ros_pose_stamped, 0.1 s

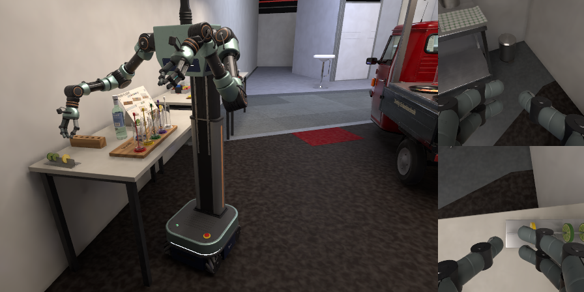R 509 -484 972, 41 9 -91, 19 -98 -1, 15, tips 0 -17 146, 12 16 147, -12 16 147. L 583 259 1297, 75 -18 -64, -23 -97 0, 16, tips 0 17 145, 12 -16 147, -12 -16 147. Base. Camera 1292 843 1430, -81 -44 -38, -47 88 -2
right_pose: {position: {x: 0.5088, y: -0.4842, z: 0.9719}, orientation: {x: -0.972, y: -0.095, z: -0.215, w: 0.024}}
right_gripper: {position: 0.0155}
right_thumb: {thumb_x: 0.0000, thumb_y: -0.0170, thumb_z: 0.1459}
right_index: {index_x: 0.0115, index_y: 0.0155, index_z: 0.1472}
right_middle: {middle_x: -0.0115, middle_y: 0.0156, middle_z: 0.1469}
left_pose: {position: {x: 0.5830, y: 0.2587, z: 1.2974}, orientation: {x: 0.900, y: -0.105, z: 0.421, w: 0.049}}
left_gripper: {position: 0.0157}
left_thumb: {thumb_x: 0.0000, thumb_y: 0.0168, thumb_z: 0.1454}
left_index: {index_x: 0.0115, index_y: -0.0160, index_z: 0.1465}
left_middle: {middle_x: -0.0115, middle_y: -0.0160, middle_z: 0.1466}
base: {forward: 0.0000, left: 0.0000, turn_left: 0.000}

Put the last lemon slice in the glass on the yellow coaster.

right_pose: {position: {x: 0.5174, y: -0.5117, z: 0.9329}, orientation: {x: -0.972, y: -0.082, z: -0.218, w: 0.020}}
right_gripper: {position: 0.0158}
right_thumb: {thumb_x: 0.0000, thumb_y: -0.0162, thumb_z: 0.1460}
right_index: {index_x: 0.0115, index_y: 0.0154, index_z: 0.1473}
right_middle: {middle_x: -0.0115, middle_y: 0.0157, middle_z: 0.1469}
left_pose: {position: {x: 0.5827, y: 0.2589, z: 1.2975}, orientation: {x: 0.900, y: -0.105, z: 0.421, w: 0.049}}
left_thumb: {thumb_x: 0.0000, thumb_y: 0.0163, thumb_z: 0.1454}
left_index: {index_x: 0.0115, index_y: -0.0155, index_z: 0.1465}
left_middle: {middle_x: -0.0115, middle_y: -0.0153, middle_z: 0.1466}
base: {forward: 0.0001, left: 0.0000, turn_left: 0.000}
